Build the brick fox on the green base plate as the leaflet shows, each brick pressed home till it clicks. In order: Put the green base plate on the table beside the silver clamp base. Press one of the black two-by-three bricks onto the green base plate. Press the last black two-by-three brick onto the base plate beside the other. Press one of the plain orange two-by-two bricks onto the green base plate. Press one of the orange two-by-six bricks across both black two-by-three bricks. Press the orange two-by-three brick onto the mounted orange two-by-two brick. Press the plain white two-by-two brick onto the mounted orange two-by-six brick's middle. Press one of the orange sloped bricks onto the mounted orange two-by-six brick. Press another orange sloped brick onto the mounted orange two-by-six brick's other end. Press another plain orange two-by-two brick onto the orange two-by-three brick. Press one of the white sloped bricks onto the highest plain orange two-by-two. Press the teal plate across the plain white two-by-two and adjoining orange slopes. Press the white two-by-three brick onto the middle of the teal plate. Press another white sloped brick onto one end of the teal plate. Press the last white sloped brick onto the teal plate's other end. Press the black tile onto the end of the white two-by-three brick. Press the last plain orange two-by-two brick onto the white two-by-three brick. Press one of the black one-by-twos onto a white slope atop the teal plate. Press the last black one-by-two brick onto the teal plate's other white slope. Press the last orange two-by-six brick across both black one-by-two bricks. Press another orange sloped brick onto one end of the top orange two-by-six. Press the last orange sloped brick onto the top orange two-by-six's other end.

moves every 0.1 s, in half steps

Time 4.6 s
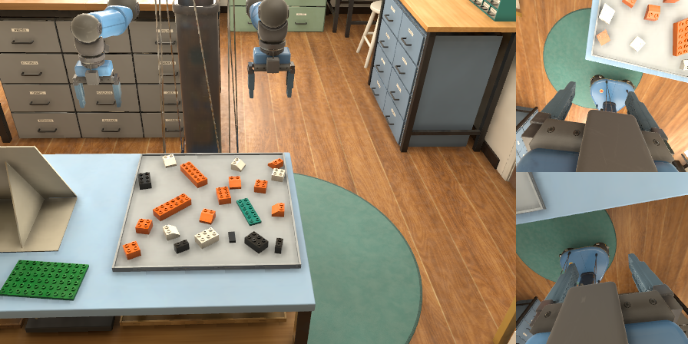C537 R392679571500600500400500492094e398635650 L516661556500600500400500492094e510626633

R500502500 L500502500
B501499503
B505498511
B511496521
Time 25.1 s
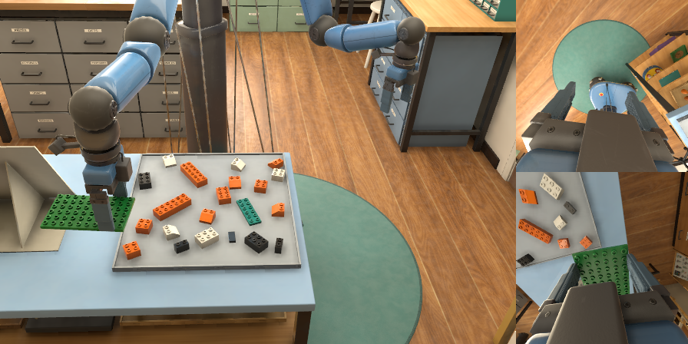C537 R440661434500600500497500400089e448605513 L615680580500600500426500433094e563645636

B529546500
B527543499
B523538500
B519531500
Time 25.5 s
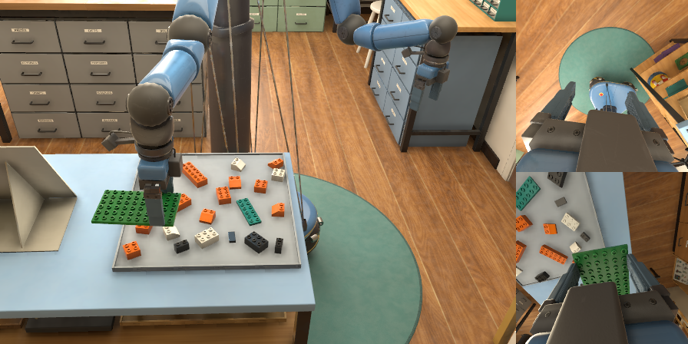C537 R462661438500600500497500400089e470605518 L638680584500600500426500433094e586645640

B514521500
B508511500
hold
hold
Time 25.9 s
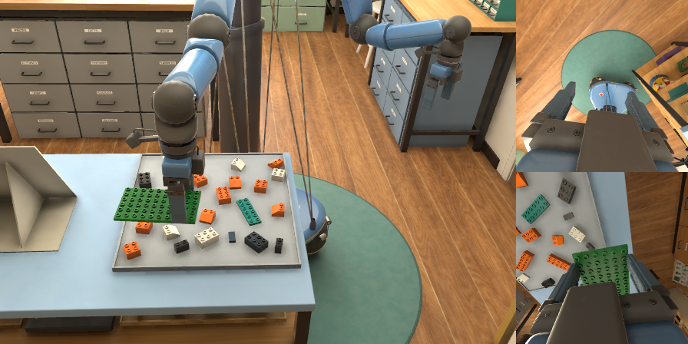C537 R470661439499600500497500400089e477605519 L645680585499600500426499433094e593645641

hold
hold
hold
hold
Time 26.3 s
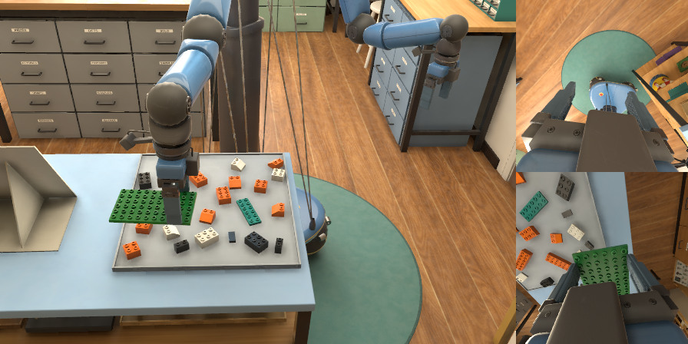C537 R468661439500600500497500400089e476605519 L644679585500600500426500433094e592645641

hold
hold
hold
hold
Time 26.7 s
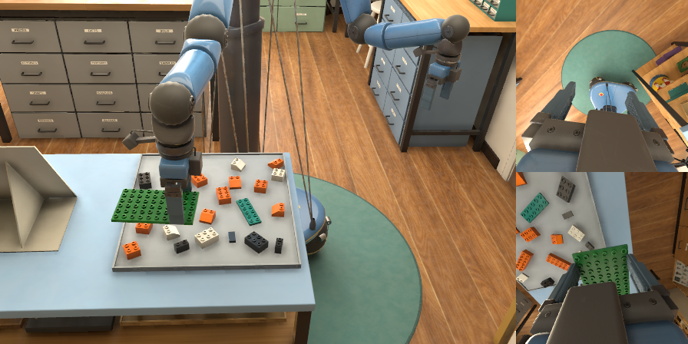C537 R469661439500600500497500400089e477605519 L644679585500600500426500433094e593645641

R496490515
R492482535
R482496561
R470514586
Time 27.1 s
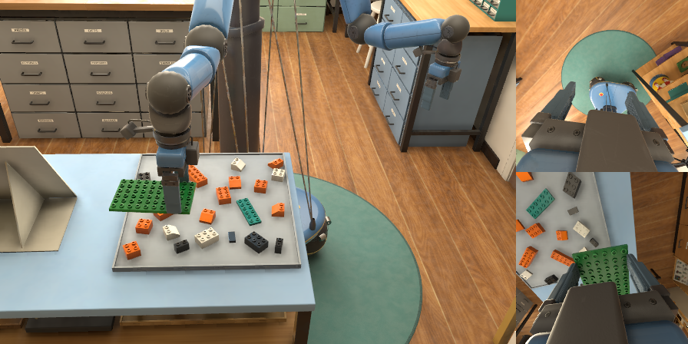C537 R466659446500600499497499400089e476616525 L644680585500600500426500433094e592645641

R462530597
R458540594502502499500
R456552588
R456558584
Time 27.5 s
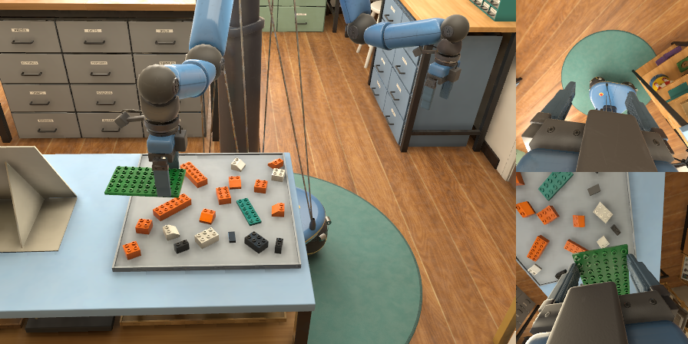C537 R457667467500600499496499400089e473633542 L644679585500600500426500433094e592645641

R451554585501502502500
R445548586
R440540585
R433534583
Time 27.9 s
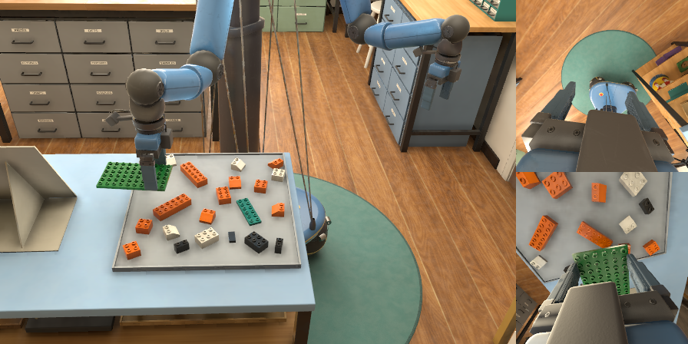C537 R446677485500600499495499400089e471644558 L644679585500600500426500433094e593645641

R428528582502502499500
R425522578
R422524573501502502500
R420528567
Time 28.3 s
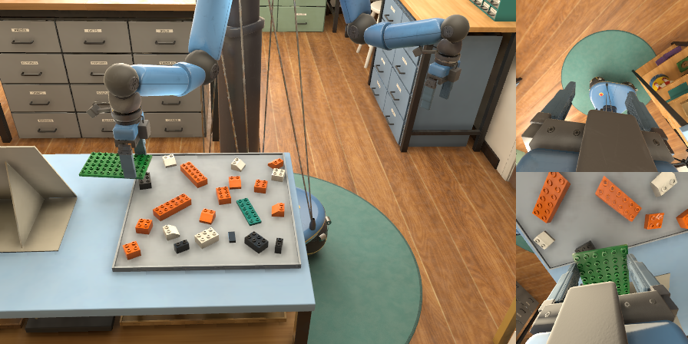C537 R429683503501600500494500400089e467648569 L644679585500600500426500433094e592645641

R419536563
R422546559
R431554548
R443562534
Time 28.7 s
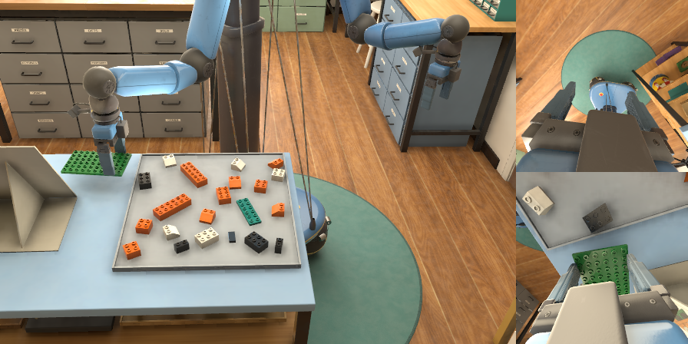C537 R412692515501600500493500400089e464649575 L644679585500600500426500433094e593645641

R468566517
R491562504
R502544499
R502524499
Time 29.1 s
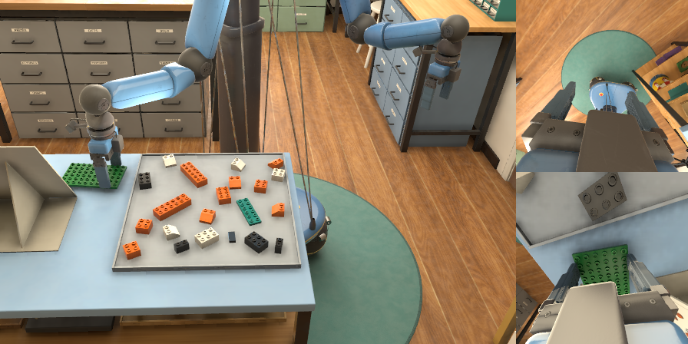C537 R408704518500600500493500400089e463649576 L644679585500600500426500433094e592645641

R500510500
R500506500
hold
hold
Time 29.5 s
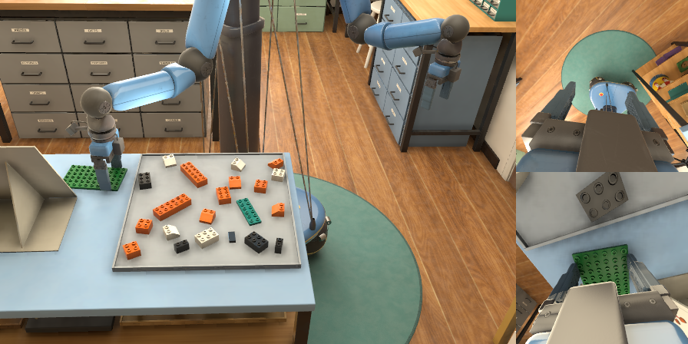C537 R408706518500600500493500400089e463649576 L644679585500600500426500433094e592645641

hold
hold
R500504500500500500510
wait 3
R500494500
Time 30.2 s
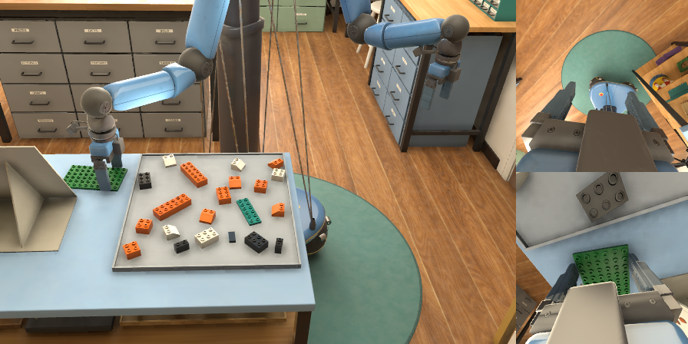C537 R408706518500600500493500400094e463649576 L644679585500600500426500433094e592645641

R500476500
R505460497
R515450494500496500500
R535452491500486500469
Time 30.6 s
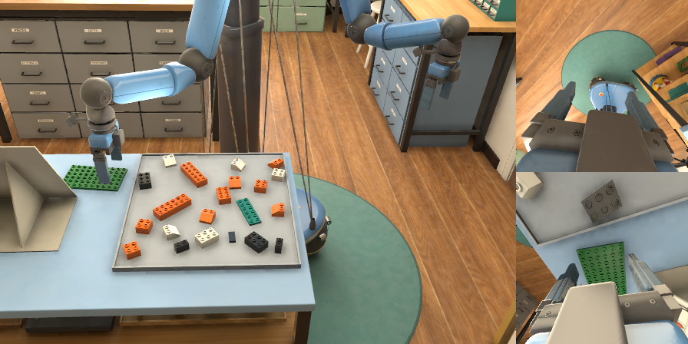C537 R410697517500600500495500400094e464649576 L644679585500600500426500433094e592645641

R556462486500476500500
R568476482502470499500
R571488480501466497500
R564504483499472498500
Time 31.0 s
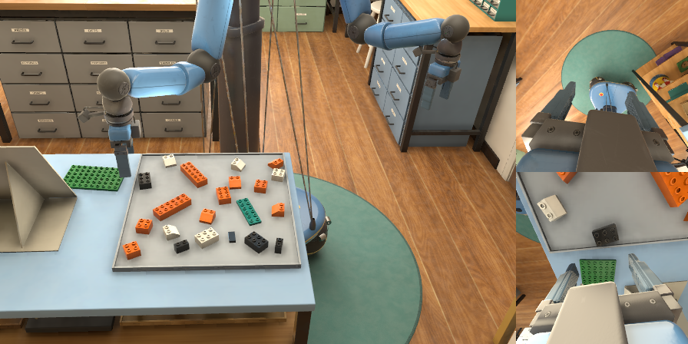C537 R424691513500600500516500401094e469651577 L644679585500600500426500433094e592645641

R550518488500482500500
R533522492500490500500
R514520495
R502516499
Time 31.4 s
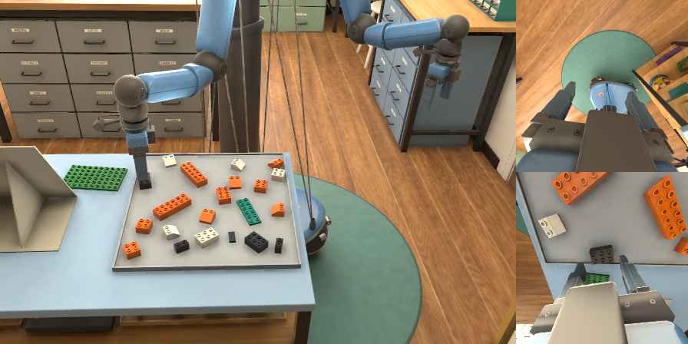C537 R432694511500600500525500403063e472651578 L644679585500600500426500433094e592645641

hold
R498506501
hold
R500502500
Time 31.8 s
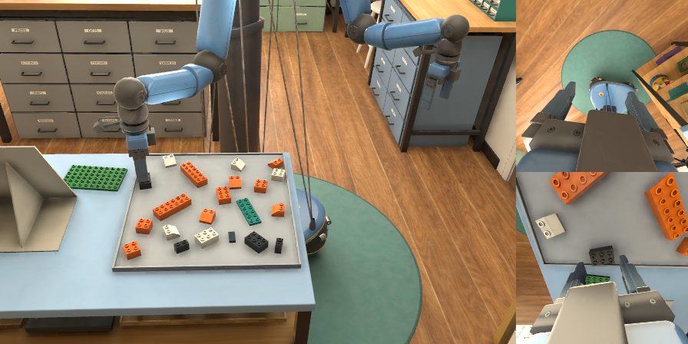C537 R431695511500600500525500403063e472652579 L644679585500600500426500433094e592645641

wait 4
R498502501
hold
R498502501
hold
hold
R503510501
R506518501
